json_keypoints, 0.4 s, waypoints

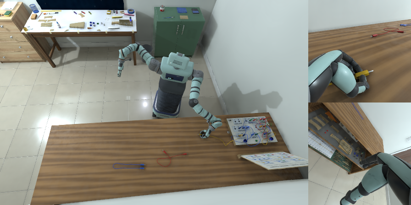R 244 -552 191, -1 -15 -99, 100 -1 -1, 81, tips 13 -10 103, 18 89 104, 3 90 105. L 655 352 -1, 8 -69 -72, -99 -12 0, 2, tips 15 -26 90, 16 -45 92, 6 -38 57. Base. Camera 1213 -57 1389, -50 -6 -86, -21 98 5
{"right": {"points": [245.3, -534.1, 309.9, 193.3, -551.3, 191.8, 293.9, -552.4, 190.6], "thumb": [12.6, -10.4, 103.3], "index": [17.8, 89.0, 104.3], "middle": [3.4, 89.6, 105.3]}, "left": {"points": [645.1, 434.8, 85.6, 643.7, 351.0, -1.0, 665.8, 353.6, -1.1], "thumb": [15.1, -26.5, 90.3], "index": [15.7, -45.0, 91.9], "middle": [5.7, -37.7, 56.7]}, "base": [0.0, 0.0, 0.000]}

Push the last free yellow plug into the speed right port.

{"right": {"points": [246.2, -533.5, 309.9, 194.2, -550.9, 191.9, 294.8, -551.9, 190.6]}, "left": {"points": [641.5, 445.6, 130.2, 641.1, 362.9, 42.6, 661.0, 365.3, 42.6], "thumb": [15.9, -41.8, 81.3], "index": [19.6, -28.2, 79.0], "middle": [5.7, -37.7, 54.7]}, "base": [0.0, 0.2, 0.000]}
